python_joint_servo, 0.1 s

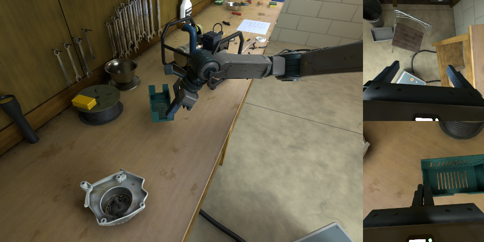R joints 11 57 95 -131 72 14, 595 -596 92, 52 -10 -85, -18 -98 1, 2. L joints 8 109 135 -85 61 79, 438 380 325, 42 -9 -90, 46 -83 30, 110. Torso joints 818. Camera 749 -60 574, -25 -69 -68, -94 34 1
right.servo_j([0.187, 0.988, 1.651, -2.281, 1.263, 0.252])
right.gripper.move(0.002)
left.servo_j([0.143, 1.903, 2.357, -1.484, 1.060, 1.380])
left.gripper.move(0.110)
torso.move(0.818)

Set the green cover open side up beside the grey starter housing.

right.servo_j([0.177, 0.996, 1.662, -2.167, 1.243, 0.057])
right.gripper.move(0.000)
left.servo_j([0.144, 1.901, 2.357, -1.485, 1.062, 1.380])
